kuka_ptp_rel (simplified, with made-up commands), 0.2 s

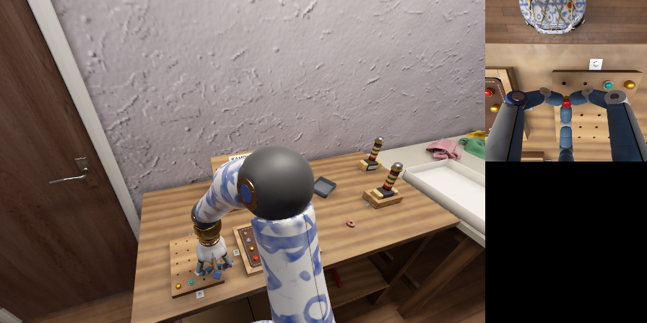R joints -3 21 13 125 -8 35 -37, 409 93 52, -1 0 -100, 51 86 0, 11, tips 0 -13 131, 13 7 132, -11 6 132. Torso joints 537. Base. Camera 24 124 729, 78 -26 -57, -32 -95 0

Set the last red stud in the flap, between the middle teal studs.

PTP_REL {A1 5.60, A2 0.29, A3 -0.79, A4 -1.08, A5 0.41, A6 0.71, A7 -6.75}
GRIP(0.0)
